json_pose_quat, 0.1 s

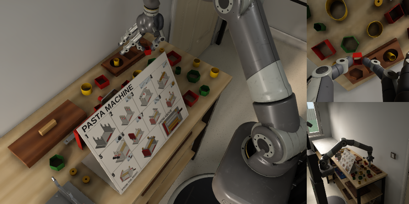R 652 -292 113, 2 3 -100, 72 69 4, 22, tips 0 -24 176, 30 120 161, 0 21 178, -30 115 164. Base. Camera 199 518 915, 27 -55 -79, -86 -50 5
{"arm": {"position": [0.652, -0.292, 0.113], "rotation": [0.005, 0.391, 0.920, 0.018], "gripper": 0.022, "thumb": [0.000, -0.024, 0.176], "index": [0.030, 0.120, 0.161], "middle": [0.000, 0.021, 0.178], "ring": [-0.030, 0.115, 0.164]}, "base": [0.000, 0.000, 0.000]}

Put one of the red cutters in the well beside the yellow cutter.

{"arm": {"position": [0.683, -0.292, 0.114], "rotation": [0.009, 0.321, 0.947, 0.018], "gripper": 0.007, "thumb": [0.000, -0.023, 0.176], "middle": [0.000, 0.019, 0.177], "ring": [-0.030, 0.116, 0.164]}, "base": [0.000, 0.000, -0.001]}
